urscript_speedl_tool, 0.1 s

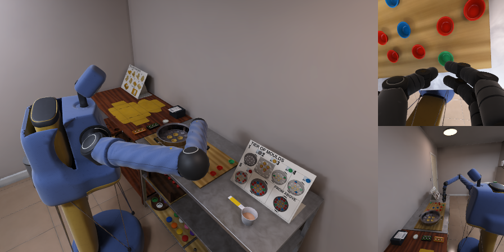R 55 987 1131, -11 97 22, 39 25 -89, 10, tips 0 -17 176, 15 16 178, -15 15 178. Base. Camera 1093, 1 52 85, 100 -2 0

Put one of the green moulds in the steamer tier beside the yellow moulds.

speedl(in_tool([0.001, 0.040, 0.064, -0.01, 0.01, 0.09]), a=5)
rq_move(238)
set_thumb([0.000, 0.000, 0.000])
set_index([0.000, 0.000, 0.000])
set_middle([0.000, 0.000, 0.000])
set_base([0.000, 0.000, 0.00])
